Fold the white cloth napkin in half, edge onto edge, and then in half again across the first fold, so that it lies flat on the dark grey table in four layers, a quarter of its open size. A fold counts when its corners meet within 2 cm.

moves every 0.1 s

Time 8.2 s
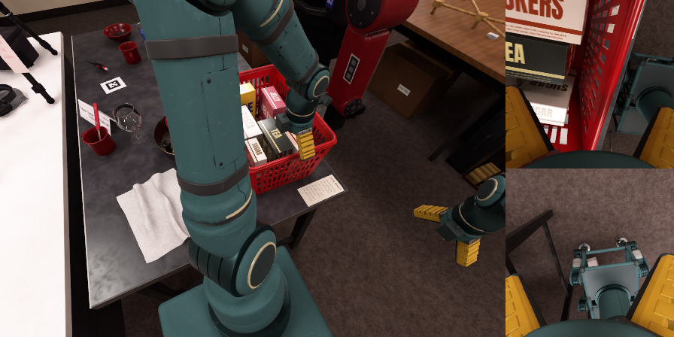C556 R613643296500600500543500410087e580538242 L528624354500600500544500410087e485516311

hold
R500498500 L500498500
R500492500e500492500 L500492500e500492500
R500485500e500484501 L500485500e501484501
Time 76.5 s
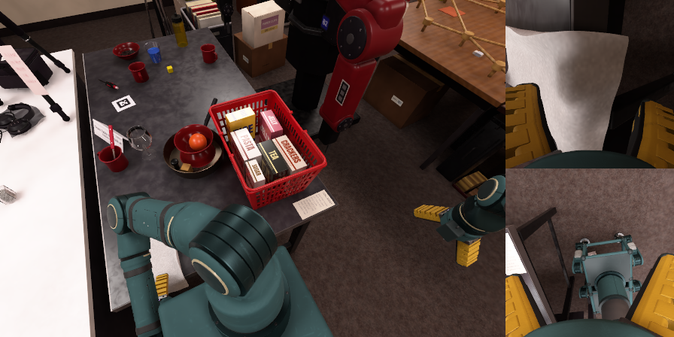C556 R613643296500600500543500410087e580538242 L430717275480564574517577438074e422644310

L495500512
L496500509
L498500505
hold
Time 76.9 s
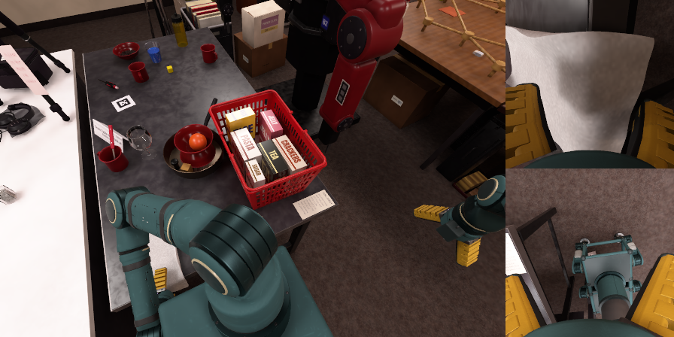C556 R613643296500600500543500410087e580538242 L429717279480564574517577438074e422642312

L500500500
hold
L500499500500500500488
L501496497
L502493494500500500477
L502492492
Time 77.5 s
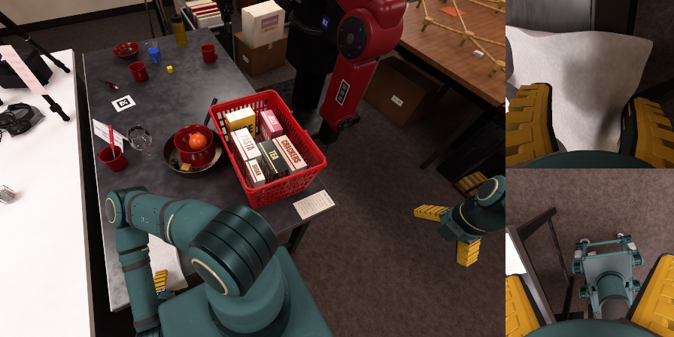C556 R613643296500600500543500410087e580538242 L429716278480564574517577438053e421642312

L502492492500500500487e495497493
L502492492e492494491
L502491492500500500485e491493490
L502494494e494496492
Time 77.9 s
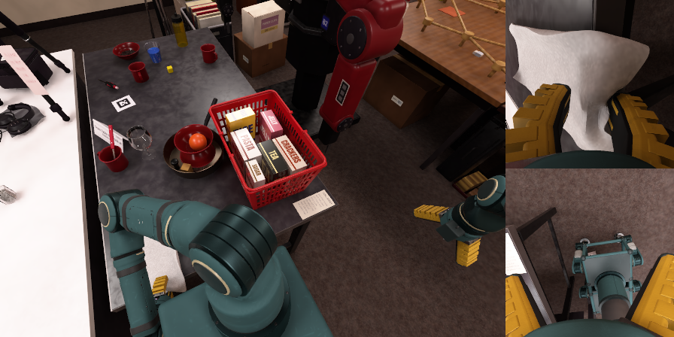C556 R613643296500600500543500410087e580538242 L430712274480564574517577438029e419640309

L501498495500500500484e497499494
L501500496e498500495
L501500496500500500492e498500495
L501500496500500500493e498500496
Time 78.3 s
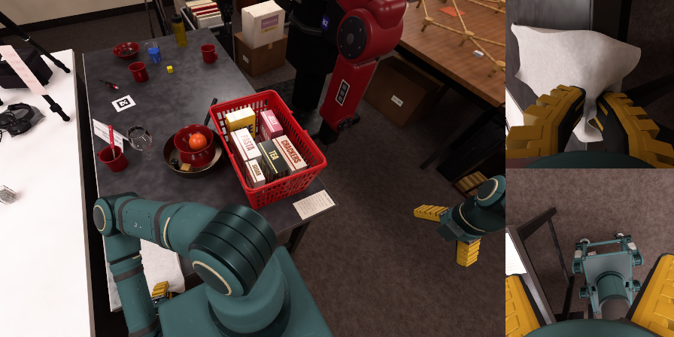C556 R613643296500600500543500410087e580538242 L431712272480564574517577438008e417639306

L500500497e498500496
L500500498
hold
hold
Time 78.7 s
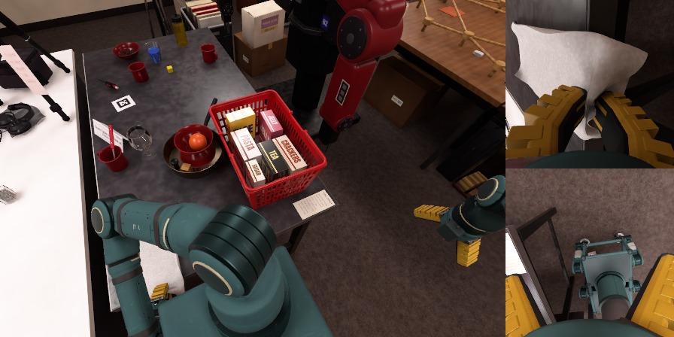C556 R613643296500600500543500410087e580538242 L431711271480564574517577438008e417639305

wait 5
L500501500500500500532
hold
L500500499
L501498495
